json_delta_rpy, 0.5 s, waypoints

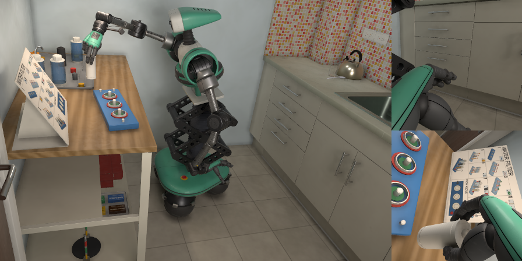R 635 132 1028, 26 -7 -96, 29 96 1, 40, tips 15 18 124, 24 72 125, 7 74 125, -10 43 56, -22 42 51. L -112 350 433, -77 32 -55, 60 63 -48, 96, tips 15 12 123, 21 -106 124, 4 -106 125, -13 -107 122, -28 -104 102. Base. Camera 639 1774 1532, -30 -83 -47, -95 28 12

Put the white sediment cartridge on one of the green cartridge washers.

{"right": {"position": {"x": 0.2, "y": -0.2, "z": 0.1}, "rotation": {"roll": 0.0, "pitch": 0.1, "yaw": -0.9}, "grip": 0.27, "thumb": {"thumb_x": 1.2, "thumb_y": 22.7, "thumb_z": -5.1}, "index": {"index_x": -1.4, "index_y": -11.2, "index_z": -2.6}, "middle": {"middle_x": -0.4, "middle_y": -11.5, "middle_z": -3.6}, "ring": {"ring_x": -0.3, "ring_y": -0.6, "ring_z": 0.2}, "little": {"little_x": 0.7, "little_y": -0.8, "little_z": 0.7}}, "left": {"position": {"x": -0.5, "y": 0.0, "z": -0.1}, "rotation": {"roll": -0.1, "pitch": 0.0, "yaw": -0.1}}, "base": {"forward": 0.8, "left": 3.6, "turn_left": 2.2}}
